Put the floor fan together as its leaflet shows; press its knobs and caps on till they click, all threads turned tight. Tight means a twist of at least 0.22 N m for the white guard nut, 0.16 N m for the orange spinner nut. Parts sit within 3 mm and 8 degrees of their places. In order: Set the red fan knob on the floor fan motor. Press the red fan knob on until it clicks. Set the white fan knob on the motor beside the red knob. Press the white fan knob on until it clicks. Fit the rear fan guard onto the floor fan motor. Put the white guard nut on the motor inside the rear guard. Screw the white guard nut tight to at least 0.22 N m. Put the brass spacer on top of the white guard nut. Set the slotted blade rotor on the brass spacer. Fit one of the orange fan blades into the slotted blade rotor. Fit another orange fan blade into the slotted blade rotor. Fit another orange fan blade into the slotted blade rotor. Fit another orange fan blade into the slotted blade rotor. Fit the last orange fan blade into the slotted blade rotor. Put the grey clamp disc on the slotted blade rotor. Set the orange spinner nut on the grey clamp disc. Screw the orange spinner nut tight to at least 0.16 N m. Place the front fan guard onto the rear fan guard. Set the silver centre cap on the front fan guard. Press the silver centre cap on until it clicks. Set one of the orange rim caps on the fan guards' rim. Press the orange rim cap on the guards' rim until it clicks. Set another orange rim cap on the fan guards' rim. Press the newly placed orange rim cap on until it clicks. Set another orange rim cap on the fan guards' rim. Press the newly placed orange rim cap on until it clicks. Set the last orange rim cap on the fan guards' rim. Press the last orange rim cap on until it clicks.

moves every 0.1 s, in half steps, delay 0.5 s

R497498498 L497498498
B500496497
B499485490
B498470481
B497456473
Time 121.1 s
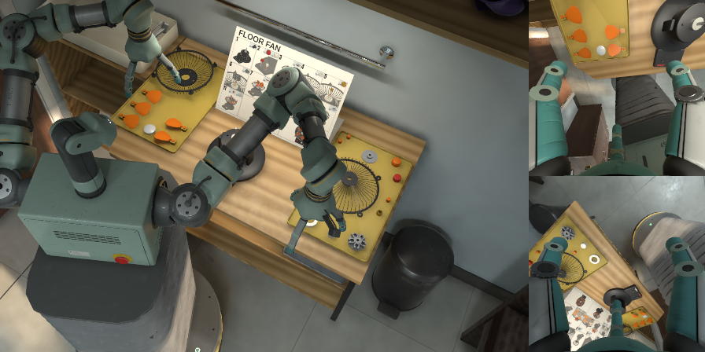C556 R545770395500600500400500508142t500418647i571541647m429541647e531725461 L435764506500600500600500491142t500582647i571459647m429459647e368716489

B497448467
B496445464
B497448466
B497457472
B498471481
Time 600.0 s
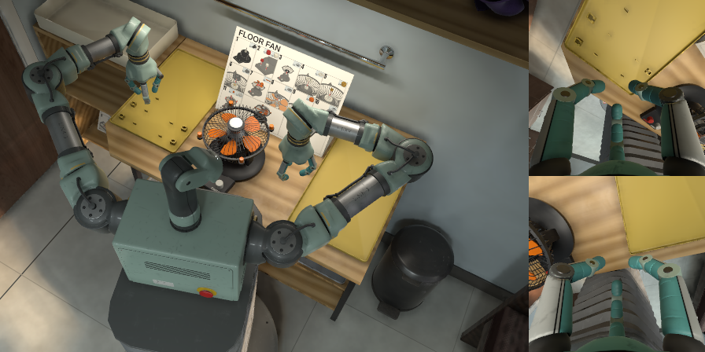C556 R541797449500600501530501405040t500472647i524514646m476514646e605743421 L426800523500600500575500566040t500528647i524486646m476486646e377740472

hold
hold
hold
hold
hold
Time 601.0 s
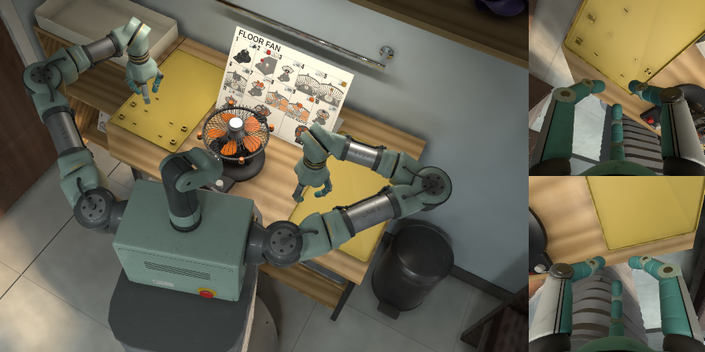C556 R550800437500600500531500405040t500472647i524514646m476514646e613747407 L426800523500600500575500566040t500528647i524486646m476486646e377740472

hold
hold
hold
hold
hold
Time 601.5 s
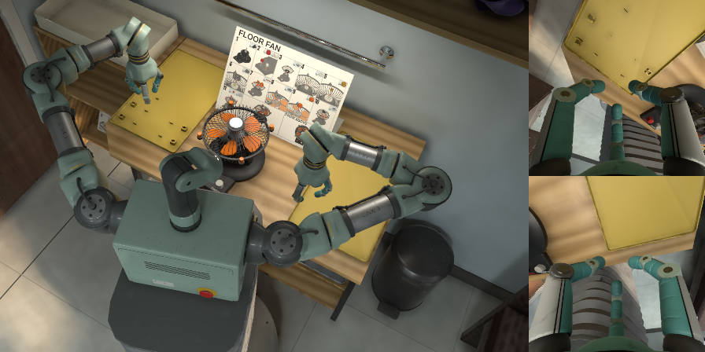C556 R550800437501600500531500405040t500472647i524514646m476514646e613747407 L426800523500600500575500566040t500528647i524486646m476486646e377740472

done
